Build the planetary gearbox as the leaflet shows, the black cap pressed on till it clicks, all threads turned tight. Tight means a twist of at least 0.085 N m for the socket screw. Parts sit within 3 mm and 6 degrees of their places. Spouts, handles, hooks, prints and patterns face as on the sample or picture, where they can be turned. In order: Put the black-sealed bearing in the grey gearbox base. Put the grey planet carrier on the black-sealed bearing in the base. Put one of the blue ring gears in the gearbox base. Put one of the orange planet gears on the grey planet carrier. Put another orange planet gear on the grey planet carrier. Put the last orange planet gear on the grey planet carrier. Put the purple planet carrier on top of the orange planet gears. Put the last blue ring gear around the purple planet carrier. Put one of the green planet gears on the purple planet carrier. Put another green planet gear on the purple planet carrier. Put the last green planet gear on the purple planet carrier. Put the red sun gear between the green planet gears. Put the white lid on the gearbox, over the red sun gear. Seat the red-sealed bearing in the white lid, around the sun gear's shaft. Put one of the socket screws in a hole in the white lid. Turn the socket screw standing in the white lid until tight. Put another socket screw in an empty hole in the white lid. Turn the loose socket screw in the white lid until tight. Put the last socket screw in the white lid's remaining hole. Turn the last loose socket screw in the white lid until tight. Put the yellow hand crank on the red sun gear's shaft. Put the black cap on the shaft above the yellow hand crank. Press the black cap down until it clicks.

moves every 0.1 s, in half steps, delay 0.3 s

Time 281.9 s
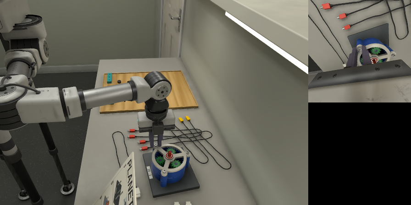C536 R503642380501600499600499507015e417581352

R500500500501614498500e498506499
R500500500500612500500
R500500500503614499500
R500500500501614498500
R500500500501614498500
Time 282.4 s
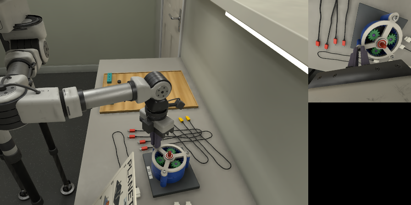C536 R503642380501600499559499419009e417582352

R500500500500614500500
R500500500502614501500
R500500500503614499500
R500500500501612498500e500502500
R500500500501612498500
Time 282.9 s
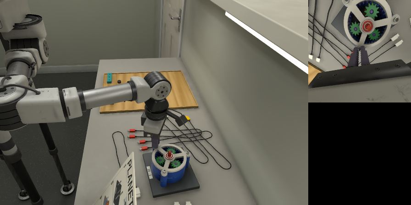C536 R503642380501600499463500407009e417582352

R500500500501614498500
R500500500503614499500
R500500500503614499500e500502500
R500500500500610500500
R500500500500584500500
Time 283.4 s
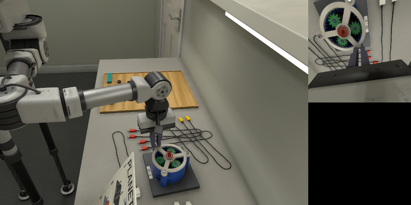C536 R503642381501600499402501481009e417582352

R500500500500488500500
hold
hold
hold
hold
